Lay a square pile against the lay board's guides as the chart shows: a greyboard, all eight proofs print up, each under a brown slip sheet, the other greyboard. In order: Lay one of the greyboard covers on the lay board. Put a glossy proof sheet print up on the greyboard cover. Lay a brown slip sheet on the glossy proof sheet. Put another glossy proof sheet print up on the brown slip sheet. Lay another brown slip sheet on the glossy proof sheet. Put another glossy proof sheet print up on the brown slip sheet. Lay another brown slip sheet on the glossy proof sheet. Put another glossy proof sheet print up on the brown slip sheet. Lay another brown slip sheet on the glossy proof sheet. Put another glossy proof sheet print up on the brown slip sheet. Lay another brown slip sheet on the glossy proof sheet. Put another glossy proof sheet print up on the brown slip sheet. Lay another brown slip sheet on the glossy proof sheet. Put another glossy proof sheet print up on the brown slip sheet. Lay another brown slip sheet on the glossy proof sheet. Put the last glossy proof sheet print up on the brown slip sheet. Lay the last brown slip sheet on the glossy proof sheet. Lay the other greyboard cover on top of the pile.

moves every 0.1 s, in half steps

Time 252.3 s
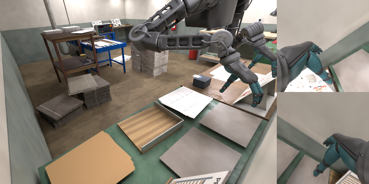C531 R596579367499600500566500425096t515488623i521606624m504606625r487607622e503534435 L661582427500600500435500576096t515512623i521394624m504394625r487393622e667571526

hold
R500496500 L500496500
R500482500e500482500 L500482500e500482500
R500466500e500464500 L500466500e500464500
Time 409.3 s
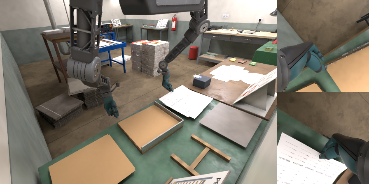C531 R563645496555557439470582550000t515540626i517554626m506544574r490540566e599527504 L460650422549557434541418460007t515469624i515438625m507456575r490460566e450547375

R513414487t500509497i501490497m500500497r500500497e552444528 L467514405
R518400481498500499500e557432529 L467514405500498500500
R526396472495500496500m500500497r500500497e553430523 L463514407
R533400463492502494500t500510497m500500497r500500497 L462512411
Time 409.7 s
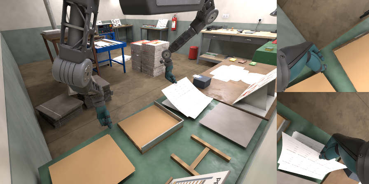C531 R567624491556556439471582549000t515539626i516553626m506544571r490540562e611514509 L453653401550557435541418460007t515469624i515438625m507456575r490460566e446543360

R538404457492502494500m500500497 L459510424
R542408452491500495500m500500497r500501498 L462506440
R543410445491500495500m500500497 L469504459500498500500
R541414441492500494500r500501499 L480502473
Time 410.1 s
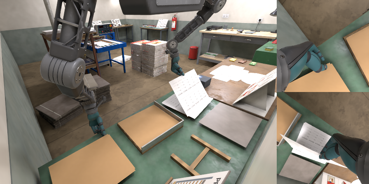C531 R576604480557551436474586545000t515539626i516553626m506544567r490541560e620498512 L446654389551557435541418460007t515469624i515438625m507456575r490460566e443540352

R538418438r500501499 L490502487
R528422438495500496500
R499430429497504497500
R466444422498506499500 L500500500
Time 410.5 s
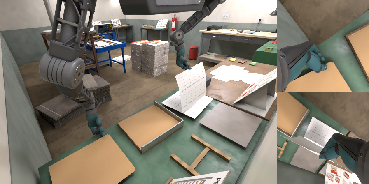C531 R579588465557549434477587544000t515539626i516553626m506544566r490542559e624486513 L445654388551557435541418461007t515469624i515438625m507456575r490460566e443539351

R442462419498504499500
R430476422498504499500
R420488424498504499500
R415496427
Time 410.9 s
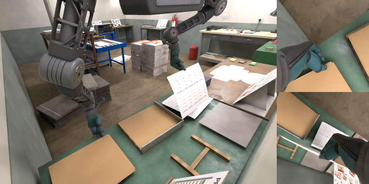C531 R563583448556548432479587544000t515539626i516553626m506544566r490542559e620503509 L445654388551557435541418461007t515469624i515438625m507456575r490460566e443539351

R412500427500502500500e440614466
R414500429
R412500430502502501500
R411502432
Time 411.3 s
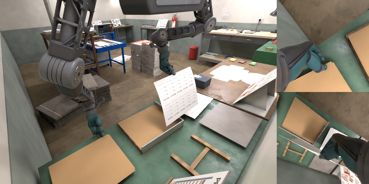C531 R544583433554549432479587545000t515539626i516553626m506544566r490542559e606526500 L445654388551557435541418461007t515469624i515438625m507456575r490460566e443539351

R408502435500502503500
R406502438502502504500
R405502440503502503500
R405502442e399548450
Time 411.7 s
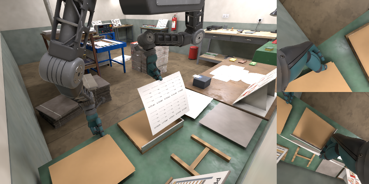C531 R524584419553551432478586547000t515539626i516553626m506544566r490542559e586542487 L445654388551557435541418461007t515469624i515438625m507456575r490460566e443539351

R409502451502502501500 Le492498501
R418502458
R439502470502500501500
R460502483
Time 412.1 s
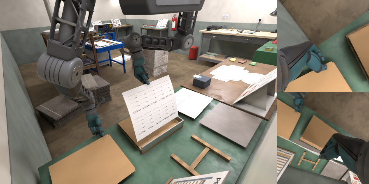C531 R508585411552552432478585548000t515539626i516553626m506544566r490542559e568547478 L445654388551557435541418461007t515469624i515438625m507456575r490460566e442539352

R481500492
R491500498500502503500
hold
hold
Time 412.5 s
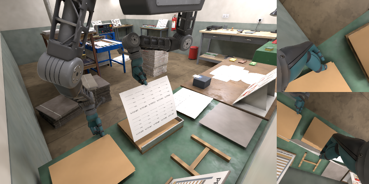C531 R506585410551552432477585548000t515539626i516553626m506544566r490542559e566547477 L445654388551557435541418461007t515469624i515438625m507456575r490460566e442539352

hold
hold
hold
hold
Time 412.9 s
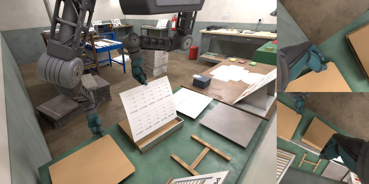C531 R506585410551552432477585548000t515539626i516553626m506544566r490542559e566547477 L445654388551557435541418461007t515469624i515438625m507456575r490460566e442539352

hold
hold
hold
hold
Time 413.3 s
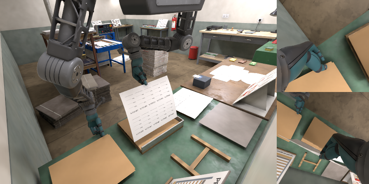C531 R506585410551552432477585548000t515539626i516553626m506544566r490542559e566547477 L445654388551557435541418461007t515469624i515438625m507456575r490460566e442539352

hold
hold
hold
hold
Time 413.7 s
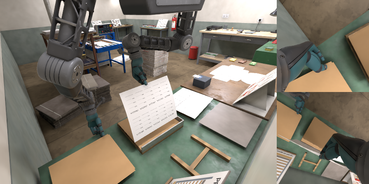C531 R506585410551552432477585548000t515539626i516553626m506544566r490542559e566547477 L445654388551557435541418461007t515469624i515438625m507456575r490460566e442539351

hold
R503516500503500500500 L505500494t500497500i500502500
R506532499506500502500 L510500488500502500500t500496500i500504500
R515542504505500504500 L507500488t500496500
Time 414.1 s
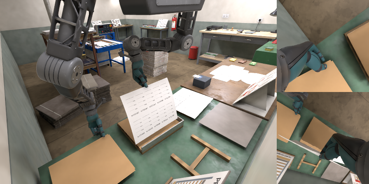C531 R507589410551555433476583550000t515539626i516553626m506544566r490542559e567547477 L446654387550557435541418460003t515466624i516440625m507456575r490460566e442538350

R522544511505500504500 Lt500496500i500504500
R529532516503500503500 Li500504500
R530518517 Lt500497500i500504500
R522514518 Lt500497500i500504500
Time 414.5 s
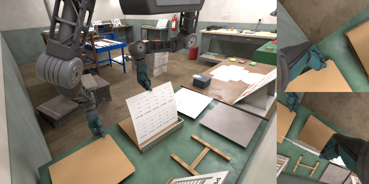C531 R513596414550556434475582551000t515539626i516553626m506544566r490542559e573546480 L446654386550557435541418460000t515463624i516445625m507456575r490460566e442538350

R508520522 L500498500t500497500i501504500
R482536534 L500496500t500496500i500505500
R458550548 L500494500t500495500i501505499
R446558556e462498518 L499484502t500494500i501506499
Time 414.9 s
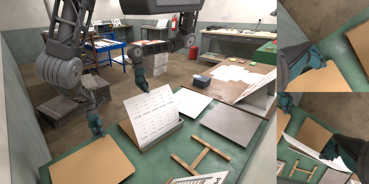C531 R508604422550556434475582551000t515539626i516553626m506544566r490542559e572546482 L446653387550557435541418460000t515461625i516447626m507456575r490460566e442538350

R446562559 L498474499t500493499
R454572556 L501464498t500492499i501506498
R460582545 L504456495t500494498
R467590537 L505458494t500490496i501508497m500500497r500500498
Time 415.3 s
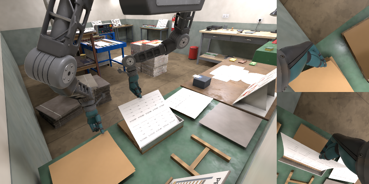C531 R498621433551556434475582551000t515539626i516553626m506544566r490542559e563546484 L447645386550557435541418460000t515461626i517449625m507456574r490460566e440535344

R475592531 L501464496t501489496i501509497r500500497
R482592524 L496476505t501488497m500500497
R486586517 L493488505m500500497r500500497
R494572508 L490496512m500500497r500500497
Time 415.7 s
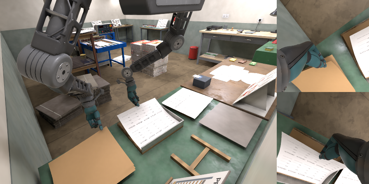C531 R494640438551556434475583551000t515539626i516553626m506544566r490542559e554546479 L445640388550557435541418460000t513462626i517450625m507456570r490459562e438532342

R499558504 L494500508m500500497
R505544497 Lt502485496i501507498m500500497r500499498
R503530500 L497500503
R503518500
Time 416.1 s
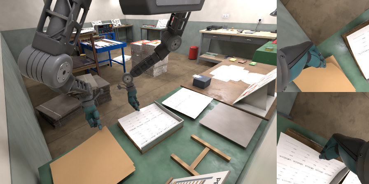C531 R495648438550556434475582551000t515539626i516553626m506544566r490542559e549546475 L445640388550557435541418460000t512462626i517450625m507456567r490458559e438533343

hold
hold
hold
hold
hold
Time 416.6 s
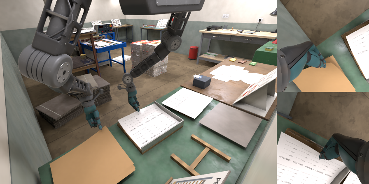C531 R495649438550556434475582551000t515539626i516553626m506544566r490542559e549546474 L445640388550557435541418460000t512462626i517450625m507456567r490458559e438533343

R503498500t500508497i501492498m500500501 L499514502t503488497i501506498
R503496500t500503498i500498499m500500504r500499503 L497530503t503495498i500500499m500500503r500501502
R502496501t500497499i499506500m500500506r500499505 L496550507t503503498i499492500m500500506r500501505
R497496503t500496499i499509500m500500506r500499506e495498509 L487564503t503506498i499490500m500500506r500501506
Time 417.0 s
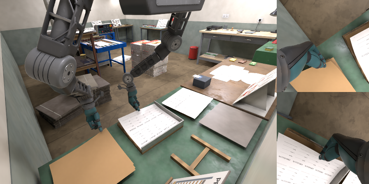C531 R495648438550556434475582551000t515537625i517552626m506544570r490541562e549546475 L444647389550556435541418460000t513462625i517447625m507456570r490459562e440536347

R494498508t500496499i499511500m500500504r500499504 L469552485t503507499i499490500m500500505
R489500514i500506499 L445530463500500500500i499495500m500500502
R483500514 L428512443t500502500
R479498522 L424504435502498501500
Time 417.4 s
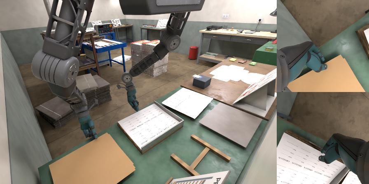C531 R493648440550556434475582551004t515533624i516561626m506544574r490540566e547546476 L434654382551556434540417461006t515468624i515439625m507456574r490460566e438537351

R482500524i500499500 L430500437502496501500
R484500523 L444500446500496500500
R489500517 L461500460
R492500509 L475500474500498500500
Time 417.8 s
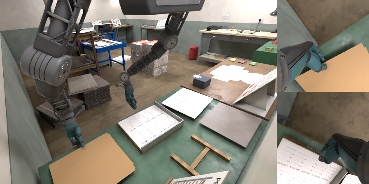C531 R489648445550556434475582551004t515533624i516560626m506544574r490540566e544544477 L421654370552556436541418461006t515468624i515439625m507456574r490460566e435534348

L487500484
R499500502
hold
hold
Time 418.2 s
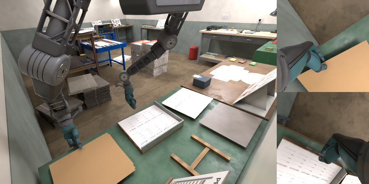C531 R489648446550556434475582551004t515533624i516560626m506544574r490540566e543544477 L420654368552556436542418462006t515468624i515439625m507456574r490460566e434533348

hold
R511500509t500498500i499502500 L506500502500502500500t500496500i501504500
R523500522500498500500 L510500500
R542500540500496500500t500499500 L510500500500502500500t500496500i500504500
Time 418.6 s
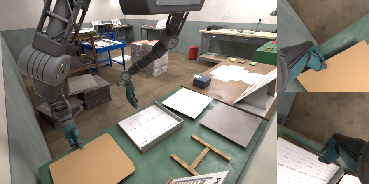C531 R492648449551556435474582551006t515531624i515561625m506544574r490540566e545545479 L421654368552556436541418461001t515465624i516442625m507456574r490460566e434533347

R553500552500494500500i500501500 Lt500496500i500504500
R567502563500492500500 L499500502i500504500
R575502570500492500500e563492549 Lt500496500i501504500
R581510569500490500500 Lt500496500i501504500
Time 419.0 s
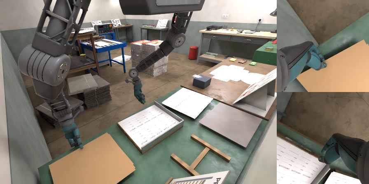C531 R507648463555557438471582550007t515531624i515562625m507544574r490540566e558544488 L421654368552556435541418461000t515463625i516445626m507456574r490460566e435533347

R582520567500488500500 L500498500t500495500i501505500
R588522554500490500500 L500486497t500494500i501506499
R592518545500494500500 L501470496t500492499i501507498
R600512523 L504450495t500491499
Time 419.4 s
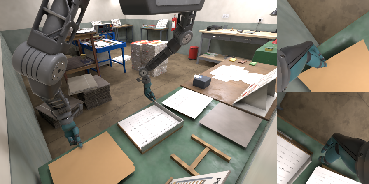C531 R527652474558557442468582548007t515531624i515562625m507544574r490540566e571542494 L421650368551556435541418461000t515461626i517447626m507456574r490460566e434531344

R602508509 L506432492t500493497i500507498
R595506511e566478518 L510414485t500491497i501510497m500500497r500500497
R576504524 L513400477t501490497i502512496
R551502526 L520396470497500497500m500500497r500500497e460408441
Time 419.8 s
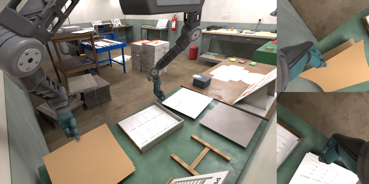C531 R545653478558557442468582548007t515531624i515562625m507544574r490540566e585538497 L424630365551557435542418461000t515460626i517447626m507456571r490460563e429518331

R534502518 L529400459494500495500m500500497r500500497
R518502510 L538406451492500494500m500500497
L545412446492500494500m500500497r500499498
R500500500 L552422440492500494500m500500497r500499498
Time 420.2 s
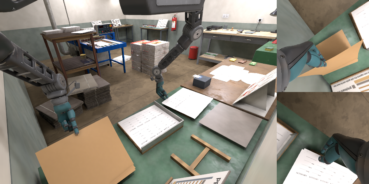C531 R549653480558557442468582548007t515531624i515562625m507544574r490540566e588536498 L432610354553552433539415464000t515460626i517447626m507456568r490459560e419496322

L560430440492498494500
L567434454494498495500
L570436475495500496500
L579444505497504497500
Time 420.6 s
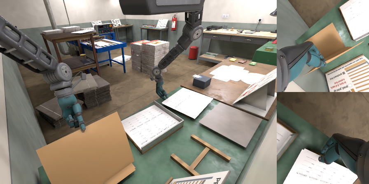C531 R549653480558557442468582548007t515531624i515562625m507544574r490540566e588536498 L447596347554548431536413467000t515460626i517447626m507456566r490459559e406474330

L590456533
L593472554501504498500e543556458
L589486565
L585496573500504500500
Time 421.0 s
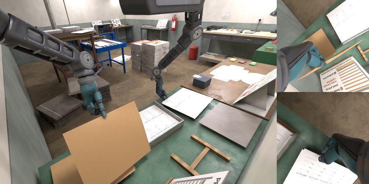C531 R549653480558557442468582548007t515531624i515562625m507544574r490540566e587536498 L466591359552548430535413466000t515460626i517447626m507456566r490459559e414484324

L585498573
L583500579500502500500
L579500581502502501500
L578502582502502501500
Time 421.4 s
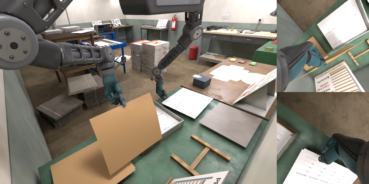C531 R549653480558557442468582548007t515531624i515562625m506544574r490540566e587536498 L484591376551549429535413465000t515460626i517447626m507456566r490459559e434511321

L573502584502502501500
L570504588503502500500
L566504590
L558504587503500503500
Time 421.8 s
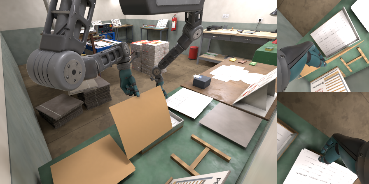C531 R549653480558557442468582548007t515531624i515562625m507544574r490540566e588536498 L499592395550550429535414463000t515460626i517447626m507456566r490459559e450532334

L549504579503500503500
L534504562
L521502541502500501500
L509502520
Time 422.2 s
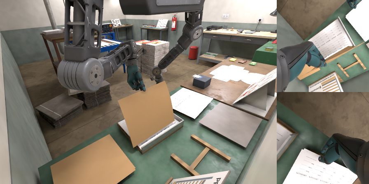C531 R549653480558557442468582548007t515531624i515562625m507544574r490540566e588536498 L505592407549552430537415462000t515460626i517447626m507456566r490459559e459541346

hold
hold
L500500500
hold
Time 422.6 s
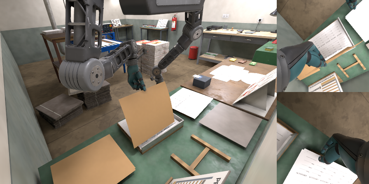C531 R549653480558557442468582548007t515531624i515562625m507544574r490540566e588536498 L505593408549552430537415462000t515460626i517447626m507456566r490459559e459542347

hold
hold
hold
hold
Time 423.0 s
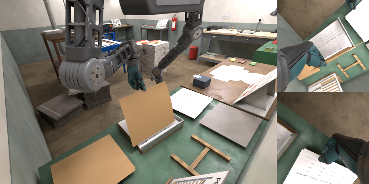C531 R549653480558557442468582548007t515531624i515562625m507544574r490540566e588536498 L505593408549552430537415462000t515460626i517447626m507456566r490459559e459542347

hold
hold
hold
hold
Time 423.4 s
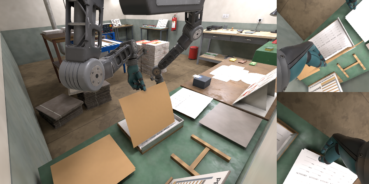C531 R549653480558557442468582548007t515531624i515562625m507544574r490540566e588536498 L505593408549552430537415462000t515460626i517447626m507456566r490459559e459542347

hold
hold
hold
hold
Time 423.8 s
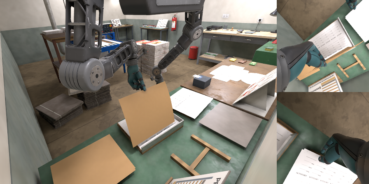C531 R549653480558557442468582548007t515531624i515562625m507544574r490540566e588536498 L505593408549552430537415462000t515460626i517447626m507456566r490459559e459542347

hold
hold
hold
hold
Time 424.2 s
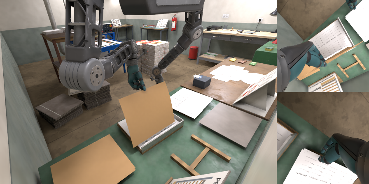C531 R549653480558557442468582548007t515531624i515562625m507544574r490540566e588536498 L505593408549552430537415462000t515460626i517447626m507456566r490459559e459542347

hold
hold
R504500495500498500500t500505500i500495500 L510508503503500503500
R508500491 L521514507507500504500
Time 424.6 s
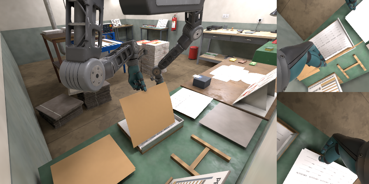C531 R549653479559557442468582547003t515534624i516560626m507544574r490540566e588536498 L507594408548554431538416461000t515460626i517447626m507456566r490459559e459542347

R508500494t500505500i501495500 L530516511507500504500
Rt500504500i501494500 L533514517
Rt500504500i501495500 L528514520
Rt500504500i501495500 L516518521
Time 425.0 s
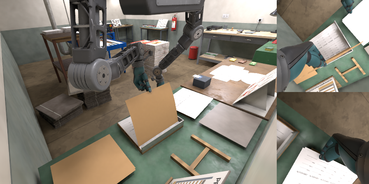C531 R550653479559557442468582547000t515538625i517554626m506544574r490540566e588536498 L513597412548556432538418459000t515460626i517447626m507456566r490459559e463543350

Rt500505500i501494499 L488532534
R500500500t500506500 L461548551
R499498502t500507499i501494498 L448558560
R500494500t500505498i500496499 L449562562
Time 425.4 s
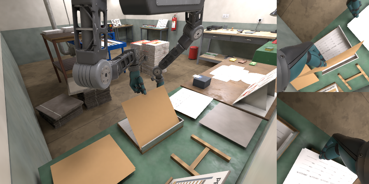C531 R550653479559557442468582547000t515539626i517551626m506544574r490540566e588536498 L505608422547556432538417459000t515460626i517447626m507456566r490459559e463546358

R502484501t501510496i501492497m500500498r500500498 L454570558
R502472501m500500497r500500497 L461580551
R501462498m500500497r500500497 L470588543
R504458495t500512497i501493498m500500497r500500497 L476594535
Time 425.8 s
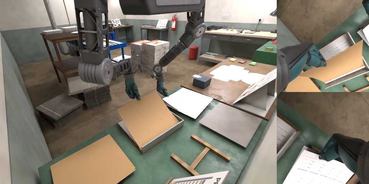C531 R550647479559557442468582548000t515537625i517550625m507544571r490540563e592533500 L497626433547556432538417459000t515460626i517447626m507456566r490459559e462548371

R504458495m500500497r500500497 L481592526
R503464497m500500497r500501498 L488588518
R497476503m500500497r500501498 L494574511
R491488508 L499558504
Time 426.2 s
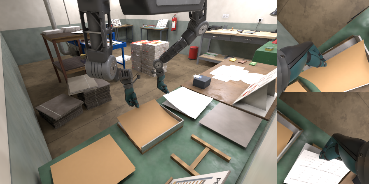C531 R550640479559557442468582548000t515539626i517552626m507544567r490541560e596530502 L495644436547556432538417459000t515460626i517447626m507456566r490459559e464549382

R488496511r500501499 L501544498502498501500
R490498510 L503532497
R494500508 L503518500
hold
